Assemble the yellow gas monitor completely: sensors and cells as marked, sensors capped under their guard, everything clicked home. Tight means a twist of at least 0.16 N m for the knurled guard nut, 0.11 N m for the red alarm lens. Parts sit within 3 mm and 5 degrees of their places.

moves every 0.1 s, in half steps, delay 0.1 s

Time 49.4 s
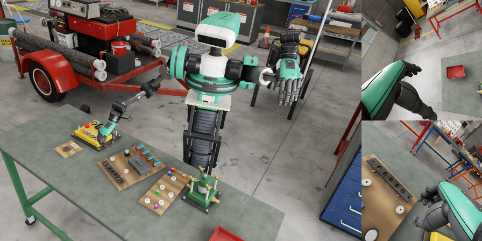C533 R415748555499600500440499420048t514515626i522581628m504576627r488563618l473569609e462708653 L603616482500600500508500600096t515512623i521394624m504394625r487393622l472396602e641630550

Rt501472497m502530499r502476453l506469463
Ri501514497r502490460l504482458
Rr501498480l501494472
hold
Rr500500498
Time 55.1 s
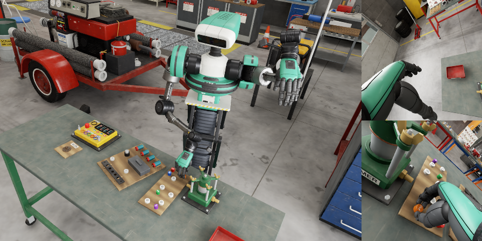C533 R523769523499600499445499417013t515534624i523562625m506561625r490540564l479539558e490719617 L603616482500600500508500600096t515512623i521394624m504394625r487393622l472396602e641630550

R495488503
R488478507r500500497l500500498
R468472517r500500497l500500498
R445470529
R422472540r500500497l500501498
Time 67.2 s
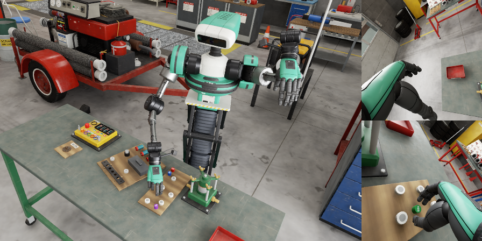C533 R488768492499600499516499401031t515524624i524570625m506570625r490540566l479539560e475706599 L603616482500600500508500600096t515512623i521394624m504394625r487393622l472396602e641630550

Ri500489500m500493500
R500502500t500502500i499495500m500495500
Rt500502499m500498499
Rt501509497i499496499m500495498r500501498l500500498
Rt501514495i499494498m500494497r500500497
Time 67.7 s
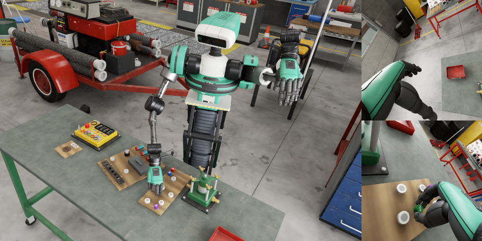C533 R489769492499600499516499401015t515532624i524561626m506561625r490540566l479539560e476706598 L603616482500600500508500600096t515512623i521394624m504394625r487393622l472396602e641630550

Rt501513496l501500497
R498498501t501513496i499493498m500494498r500500497
R497488504r500500497l501501497
R491476509500502500500r500500497
R475470525500506500500r500500497l500500498
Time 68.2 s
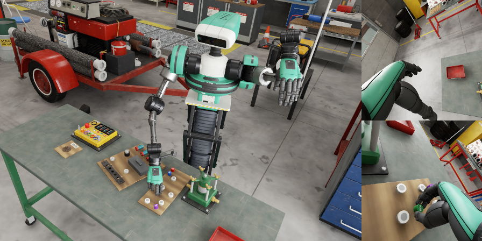C533 R488767492499600499516499401013t515533624i524561626m506560625r490540562l479539556e474706600 L603616482500600500508500600096t515512623i521394624m504394625r487393622l472396602e641630550

R457470542500508500500r500500497l500500498
R437470557499512498500t501513496m499493497l500500498
R426470565501514497500t501515495i498492497r500501497l500501498
R420472571502514499500t501517494i498491497m499491496
R420476571500514500500t502518494l500501499
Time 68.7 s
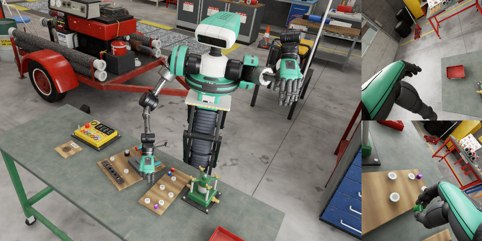C533 R476760504500600499507499400012t515533624i524561626m506560625r491540558l479540553e464707612 L603616482500600500508500600096t515512623i521394624m504394625r487393622l472396602e641630550

R421480572500514500500r499501499l500501499
R421480572502514499500
R421480572502516499500
R420482571502516499500r500502499
R420484571500514500500
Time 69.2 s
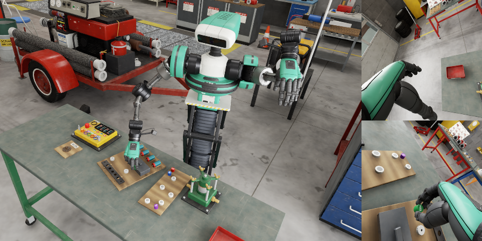C533 R452754525500600499492499400012t515534624i524560626m505560625r490542556l478541551e450699636 L603616482500600500508500600096t515512623i521394624m504394625r487393622l472396602e641630550

R419486573501514502500e463448566
R419488573500516500500
R419488573502516499500
R419488573502514499500
R421488572500514500500
